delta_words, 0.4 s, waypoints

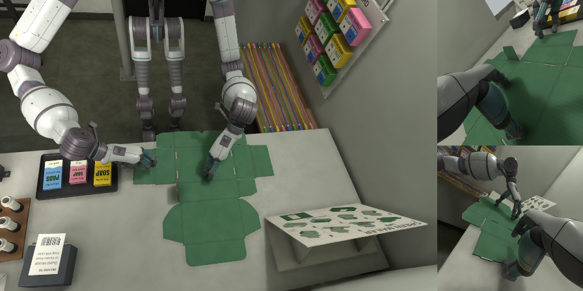R -135 977 451, 36 93 -1, 93 -36 -4, 42, tips 22 13 144, 22 98 144, 9 54 93. L 147 985 499, 0 100 -3, 43 3 90, 119, tips 22 12 151, 30 -129 154, 6 -130 154. Base. Camera 1005, 14 86 50, 99 -16 0

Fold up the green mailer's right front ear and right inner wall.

R right 5 up 16 near 1 tipaway 0 close 15t502505499i500500500m500500499 L down 13 tipaway 0 close 1t504497501i500501500m500500501 B500500500
